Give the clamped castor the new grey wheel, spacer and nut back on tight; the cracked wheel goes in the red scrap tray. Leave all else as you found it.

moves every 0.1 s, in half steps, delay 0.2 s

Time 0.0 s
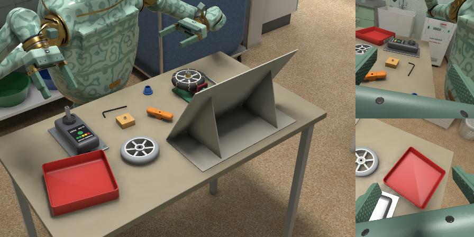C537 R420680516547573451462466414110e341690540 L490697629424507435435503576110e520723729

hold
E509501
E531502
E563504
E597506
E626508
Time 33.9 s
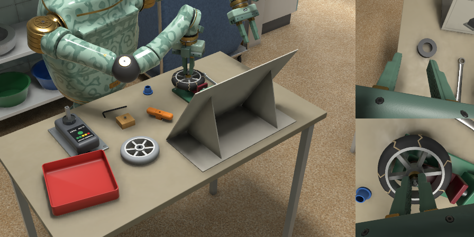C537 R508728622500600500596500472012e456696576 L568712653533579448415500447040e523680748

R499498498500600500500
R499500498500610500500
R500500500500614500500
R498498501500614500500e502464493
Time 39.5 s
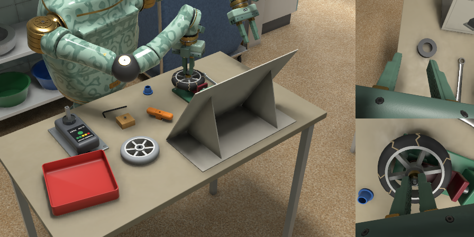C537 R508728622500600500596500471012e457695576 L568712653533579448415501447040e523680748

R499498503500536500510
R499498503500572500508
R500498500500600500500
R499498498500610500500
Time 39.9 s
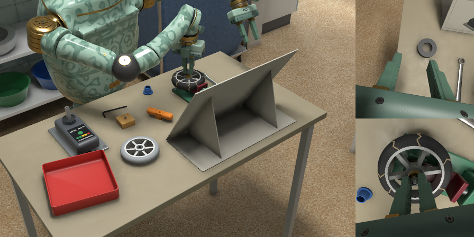C537 R508728622500600500590500456022e457693575 L568712653533579448415501447040e523680748

R499500498500616500500e500464487
R498500501500616500500
R498498501500616500500
R497498499500616500500
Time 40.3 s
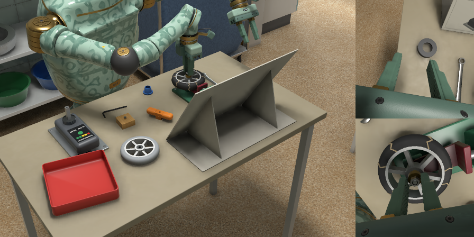C537 R508728622500600500532500405020e457685572 L568712654533579448415500447040e523680748

R497498499500616500500
R500498500500616500500
R500498500500616500500
R498498501500616500500
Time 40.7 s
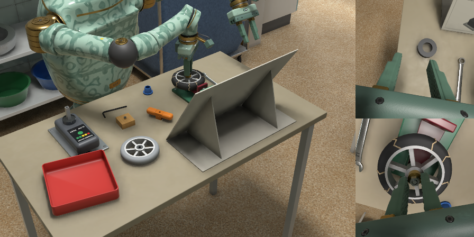C537 R508728622500600500451500413020e456675571 L568712653533579448415501447040e523680748

R498498501500616500500
R498498501498616501500
R498500501499616503500
R500500500500616500500
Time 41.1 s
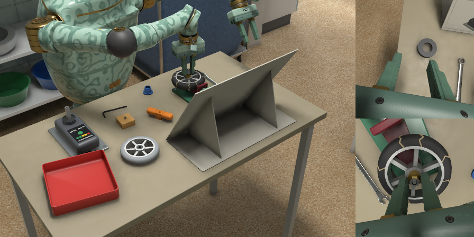C537 R508728622500600500405501468020e456669572 L568712654533579448415501447040e523680748

R500498500500616500500
R498498501500616500500
R498498501500616500500
R500498500500616500500
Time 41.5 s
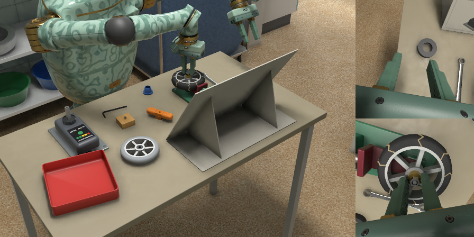C537 R508728622500600500418500558020e455658575 L568712653533579448415501447040e523680748

R500498500500616500500e499486509
R498498501500616500500e501498502
R497500499500616500500e501504497
R499498498498614501500e501500502
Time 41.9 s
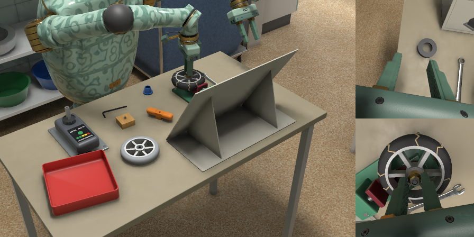C537 R508728622500600500488500599020e454654577 L568712654533579448415500447040e523680748

R498500501500604500500e502504499
R498500501500588500500
R498500501500554500500
R500498500500514500480
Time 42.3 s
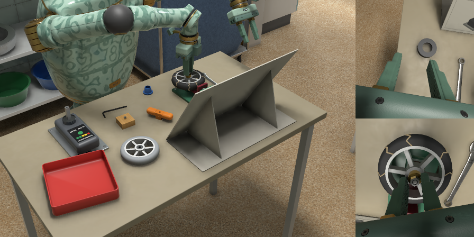C537 R508728622500600500561500579020e454653577 L568712654533579448415500447040e522679748

R498498501500468500500
R498498501500430500500
R498498501500404500500
R498498501502390499500
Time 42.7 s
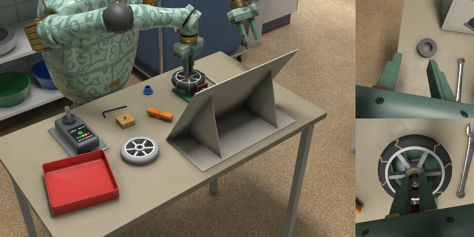C537 R508728622500600500561500579012e454655577 L568712654533579448415500447040e522679748

R498498501502384499500
R498498501502384499500
R498498501500384500500
R498498501500384500500
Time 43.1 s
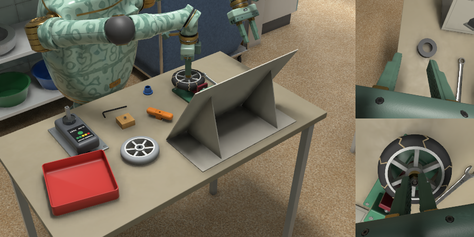C537 R508728622500600500487500599012e455664573 L568712654533579448415500447040e522679748

R498498501500384500500
R498498501502384499500
R499498503503384501500
R499498503500386500500
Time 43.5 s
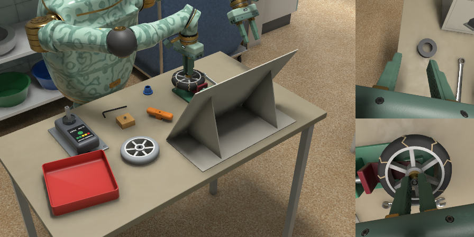C537 R508728622500600500418500557012e456673571 L568712654533579448415500447040e522679748

R499498503500384500500e503546503
R499498503502384499500
R499498503502384499500
R499498503502384499500
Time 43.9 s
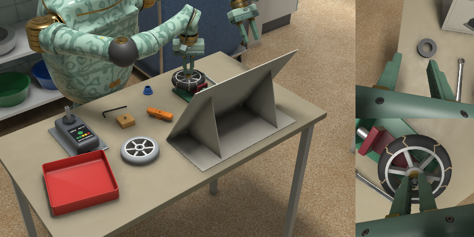C537 R508728622500600500403500477012e456682572 L568712653533579448415500447040e523680748

R499498503502384499500e500544513
R499498503502384499500
R499498503502384499500e500528511
R498498501502384499500e499512504
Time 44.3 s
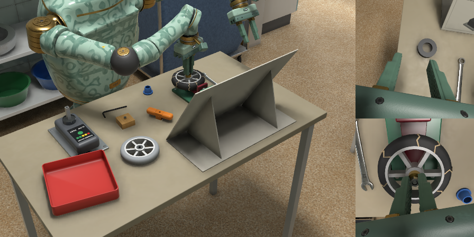C537 R508728622500600500452500412012e457690574 L568712654533579448415500447040e523680748

R498498501502384499500e500500500
R498498501502384499500e500500500
R498498501500384500500e500500500
R498498501500386500500e500500500
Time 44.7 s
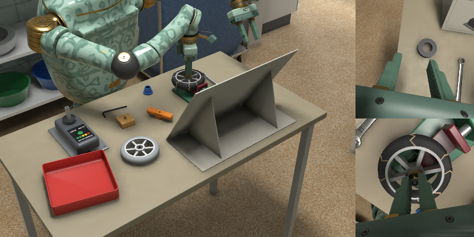C537 R508728622500600500523500403012e456692575 L568712654533579448415500447040e522679748

R498498501500396500500
R498498501500412500500
R498498501500446500500
hold
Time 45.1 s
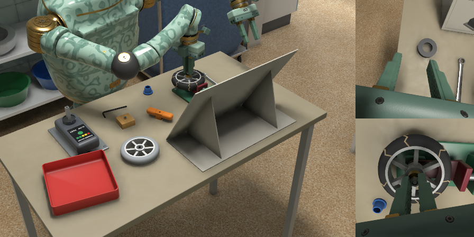C537 R508727622500600500590500456012e457694576 L568712654533579448415500447040e523679748

R498498501500496500500
hold
hold
R498498501500536500510
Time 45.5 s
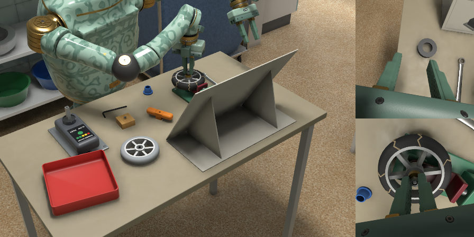C537 R508727622500600500596500471012e456695576 L568712654533579448415500447040e523679748

R498498501500572500508
R500498500500598500500
R500498500500610500500
R499498498500614500500
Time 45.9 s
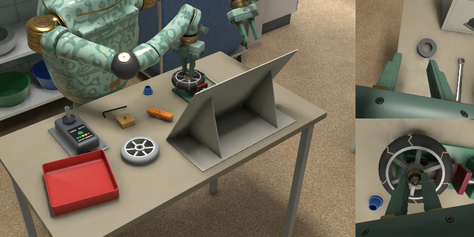C537 R508727622500600500575500434020e457690574 L568712654533579448415501447040e522679748

R497498499500616500500
R498500501500616500500e499466492
R498500501500616500500
R500498500500616500500
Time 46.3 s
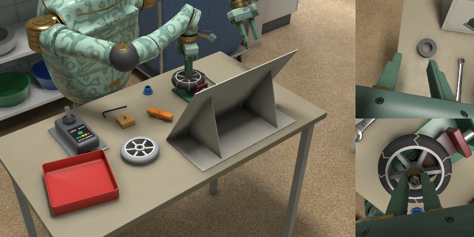C537 R508727622500600500502500400020e456682572 L568712654533579448415501447040e523680748

R500496500500616500500
R498498501500616500500
R498500501500616500500
R500498500500616500500
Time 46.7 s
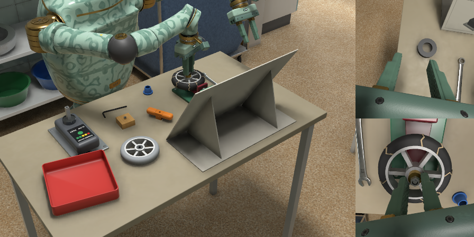C537 R508727622500600500427500432020e456673571 L568712654533579448415501447040e523680748

R498498501500616500500
R498498501501616502500
R498500501501616502500
R500498500498616501500
